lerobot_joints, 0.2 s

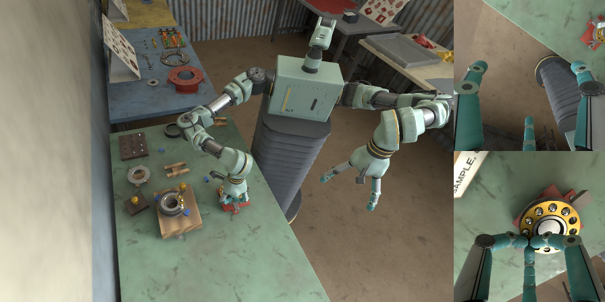R joints 75 43 -70 101 -144 125 57, 505 -235 57, 0 0 -100, -70 72 0, 7, tips 0 -12 132, 9 6 132, -10 6 133. L joints 122 18 -100 68 -106 126 -84, 543 108 332, 0 0 -100, 0 -100 0, 142, tips 0 82 147, 71 -41 147, -71 -41 147. Torso joints 342. Base. Camera 1014 -247 928, -66 -4 -75, -15 99 7
{"right_j1.pos": 74.6, "right_j2.pos": 42.7, "right_j3.pos": -70.4, "right_j4.pos": 101.0, "right_j5.pos": -143.9, "right_j6.pos": 125.5, "right_j7.pos": 56.9, "right_grip.pos": 5, "right_thumb_x.pos": 0.0, "right_thumb_y.pos": -11.5, "right_thumb_z.pos": 132.1, "right_index_x.pos": 9.2, "right_index_y.pos": 5.6, "right_index_z.pos": 132.5, "right_middle_x.pos": -9.8, "right_middle_y.pos": 6.0, "right_middle_z.pos": 132.6, "left_j1.pos": 122.3, "left_j2.pos": 17.8, "left_j3.pos": -100.4, "left_j4.pos": 68.2, "left_j5.pos": -106.2, "left_j6.pos": 126.3, "left_j7.pos": -84.2, "left_grip.pos": 100, "left_thumb_x.pos": 0.0, "left_thumb_y.pos": 82.0, "left_thumb_z.pos": 146.6, "left_index_x.pos": 71.1, "left_index_y.pos": -41.0, "left_index_z.pos": 146.5, "left_middle_x.pos": -71.1, "left_middle_y.pos": -41.0, "left_middle_z.pos": 146.5, "t1.pos": 342.0, "forward.pos": 0.0, "left.pos": 0.0, "turn_left.pos": 0.0}

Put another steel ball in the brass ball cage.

{"right_j1.pos": 75.2, "right_j2.pos": 43.0, "right_j3.pos": -70.5, "right_j4.pos": 101.2, "right_j5.pos": -143.6, "right_j6.pos": 126.0, "right_j7.pos": 56.7, "right_grip.pos": 8, "right_thumb_x.pos": 0.0, "right_thumb_y.pos": -15.1, "right_thumb_z.pos": 132.1, "right_index_x.pos": 11.7, "right_index_y.pos": 7.0, "right_index_z.pos": 132.5, "right_middle_x.pos": -12.8, "right_middle_y.pos": 7.5, "right_middle_z.pos": 132.5, "left_j1.pos": 122.3, "left_j2.pos": 17.8, "left_j3.pos": -100.4, "left_j4.pos": 68.3, "left_j5.pos": -106.2, "left_j6.pos": 126.3, "left_j7.pos": -84.2, "left_grip.pos": 100, "left_thumb_x.pos": 0.0, "left_thumb_y.pos": 82.0, "left_thumb_z.pos": 146.6, "left_index_x.pos": 71.1, "left_index_y.pos": -41.0, "left_index_z.pos": 146.5, "left_middle_x.pos": -71.1, "left_middle_y.pos": -41.1, "left_middle_z.pos": 146.5, "t1.pos": 342.0, "forward.pos": 0.1, "left.pos": 0.1, "turn_left.pos": 0.0}
